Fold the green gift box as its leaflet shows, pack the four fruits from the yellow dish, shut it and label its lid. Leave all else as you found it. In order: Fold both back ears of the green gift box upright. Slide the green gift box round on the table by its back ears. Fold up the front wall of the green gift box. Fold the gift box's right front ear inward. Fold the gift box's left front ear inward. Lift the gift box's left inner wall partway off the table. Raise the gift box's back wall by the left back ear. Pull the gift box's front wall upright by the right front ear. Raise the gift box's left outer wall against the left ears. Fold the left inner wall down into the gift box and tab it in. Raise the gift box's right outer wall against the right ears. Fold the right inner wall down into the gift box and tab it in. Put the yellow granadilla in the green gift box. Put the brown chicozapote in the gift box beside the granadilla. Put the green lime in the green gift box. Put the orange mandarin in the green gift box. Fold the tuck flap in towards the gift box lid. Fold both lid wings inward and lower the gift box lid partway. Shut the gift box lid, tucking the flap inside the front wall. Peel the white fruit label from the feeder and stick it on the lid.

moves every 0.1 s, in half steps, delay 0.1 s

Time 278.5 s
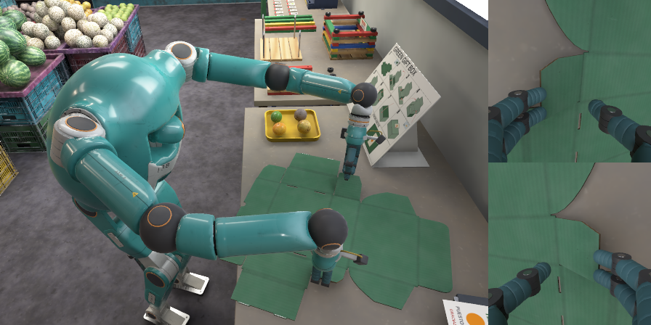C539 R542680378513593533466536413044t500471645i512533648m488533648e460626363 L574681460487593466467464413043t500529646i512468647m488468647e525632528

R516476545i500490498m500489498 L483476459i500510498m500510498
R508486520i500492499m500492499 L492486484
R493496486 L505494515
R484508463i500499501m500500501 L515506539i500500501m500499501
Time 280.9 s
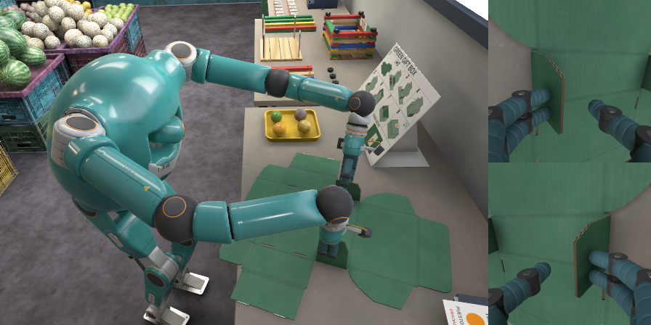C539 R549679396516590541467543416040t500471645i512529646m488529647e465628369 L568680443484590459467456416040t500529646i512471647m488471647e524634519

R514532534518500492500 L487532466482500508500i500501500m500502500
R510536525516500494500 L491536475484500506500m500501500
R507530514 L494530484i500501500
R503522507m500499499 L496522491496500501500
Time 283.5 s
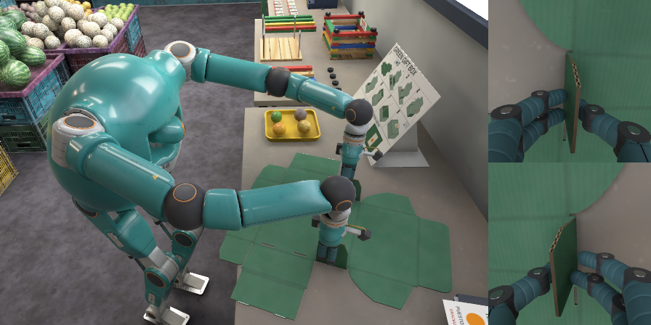C539 R547685389505599513464514408013t500482646i512516647m488507647e469625374 L570686451495599487464486408003t500510645i512490646m488489646e524630514

Rt500513495i500490497m500493496 Lt500498500i500502500m500504500
Rt500518493i500486495m500489494 Lt500499500i500501500m500501500
Rt500513494 Lt500493497i500505498m500504498
Rt500511495m500487494 Lt500487494i500510496m500509496
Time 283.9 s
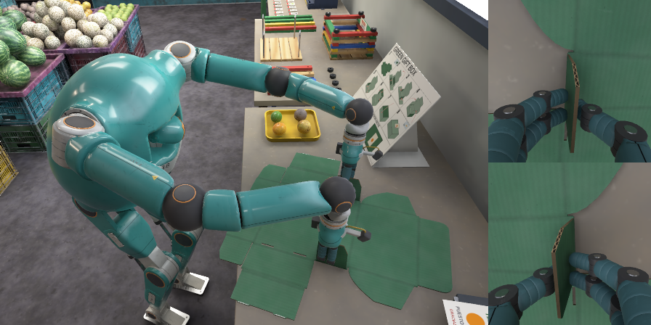C539 R546685388505599513464514408000t500490643i512506643m488506646e469625373 L571685451495599487464486408001t500509646i512491647m488491647e524630515

Rm500485493 Lt500483491i500513494m500512494
hold
Li500514494m500513495
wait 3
L499500498
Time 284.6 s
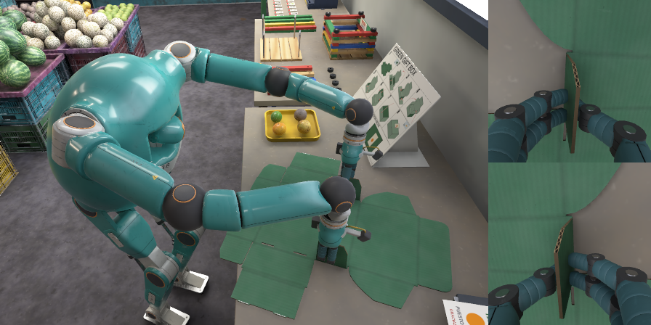C539 R546685388505599513464514408000t500490643i512506643m488505645e469625373 L571686451495599487464486408000t500507645i512492646m488492646e524630515

hold
hold
hold
B500498501
B499494506
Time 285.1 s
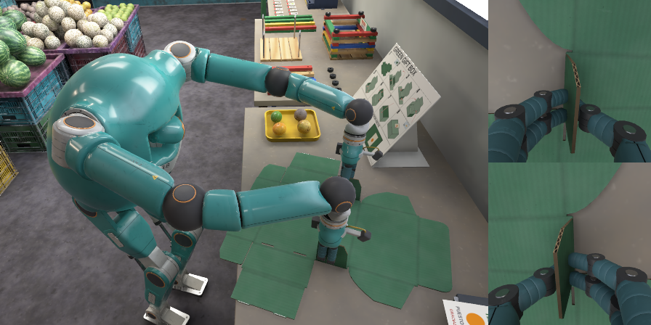C539 R546685388505599513464514408000t500490643i512506643m488505645e469625373 L571686451495599487464486408000t500507645i512492646m488492646e524630514

B498488512
B498481518
B497475523
B497471527
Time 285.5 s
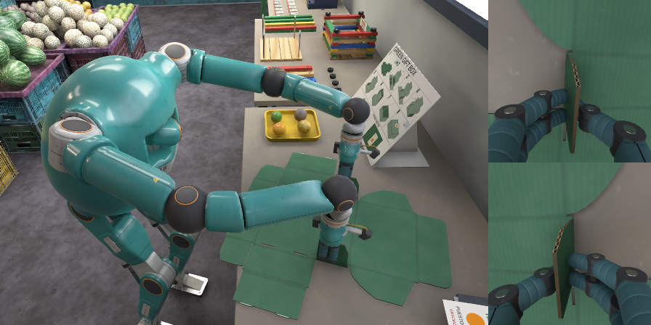C539 R547685389505599513468514406000t500490643i512506643m488505645e470625371 L569686452496599486468486406000t500507645i512492646m488492646e521630514

B497468530
B496466532
B496465533
B496466533
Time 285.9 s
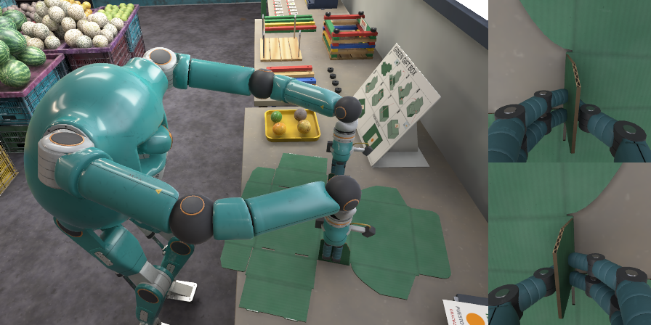C539 R548685390503599513477514404000t500490643i512506643m488505645e473625365 L564686455497599486477486404000t500507645i512492646m488492646e511630512

B497468531
B497471528
B497475524
B497480520
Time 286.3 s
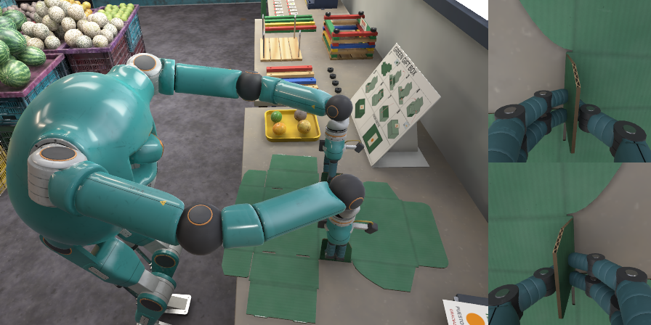C539 R550685391502599514486514402000t500490643i512506643m488505645e477625359 L560686457498599486486486402000t500507645i512492646m488492646e501630509

B498486514
B499492507
hold
hold
